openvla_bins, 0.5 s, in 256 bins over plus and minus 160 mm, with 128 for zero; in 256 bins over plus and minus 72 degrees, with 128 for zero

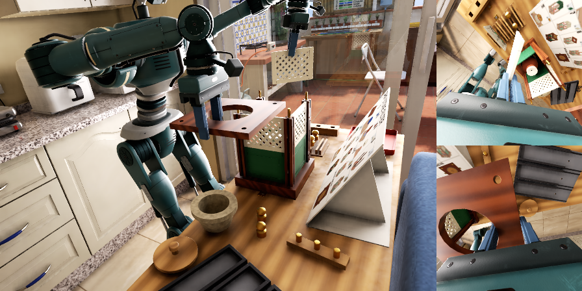R -15 -36 597, 12 90 43, -53 42 -74, 44. L 247 -317 947, -5 91 42, 7 42 -91, 5. Base. Camera 536, -12 -90 -43

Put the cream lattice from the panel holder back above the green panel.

128 128 128 128 128 128 79 104 143 95 132 160 143 0 128 128 128
